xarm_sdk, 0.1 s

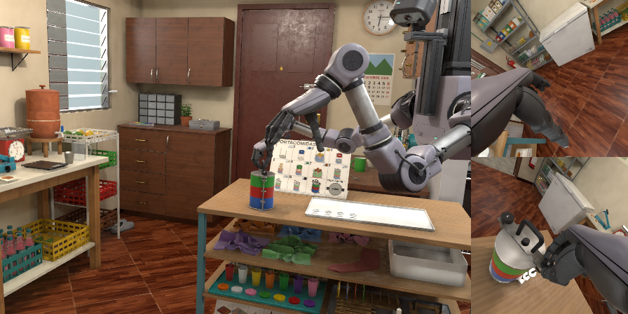R 589 -577 966, 0 0 -100, 94 33 0, 18, tips 14 30 124, 22 62 124, 5 63 125, -12 42 56, -28 39 51. L 592 425 1214, 0 0 -100, -100 0 0, 96, tips 15 12 123, 26 -105 124, 5 -106 125, -16 -106 122, -40 -102 103. Base. Camera 742 1395 1357, -1 -98 -18, -100 1 4
right.set_servo_cartesian([589.1, -577.3, 966.0, 179.9, -0.2, 109.1])
right.set_gripper_position(158)
right.move_thumb(13.6, 29.6, 124.0)
right.move_index(21.8, 61.7, 124.3)
right.move_middle(5.0, 63.2, 124.9)
right.move_ring(-11.7, 41.7, 56.5)
right.move_little(-27.6, 39.4, 51.4)
left.set_servo_cartesian([592.2, 424.7, 1213.9, 180.0, 0.0, -90.0])
left.set_gripper_position(850)
left.move_thumb(15.0, 12.0, 123.1)
left.move_index(25.9, -105.4, 124.4)
left.move_middle(5.0, -106.2, 125.3)
left.move_ring(-16.1, -106.3, 121.7)
left.move_little(-39.7, -102.0, 103.2)
base.move(0.0, 0.0, 0.0)

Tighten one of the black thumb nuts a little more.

right.set_servo_cartesian([589.7, -578.2, 966.1, 179.9, -0.1, 109.0])
right.set_gripper_position(23)
right.move_thumb(19.6, 50.6, 117.0)
right.move_index(20.8, 54.5, 122.3)
right.move_middle(5.0, 53.2, 120.9)
right.move_ring(-11.6, 43.3, 55.7)
right.move_little(-27.5, 40.0, 50.6)
left.set_servo_cartesian([592.4, 424.6, 1214.1, 180.0, 0.0, -90.0])
base.move(0.0, 0.1, 0.0)
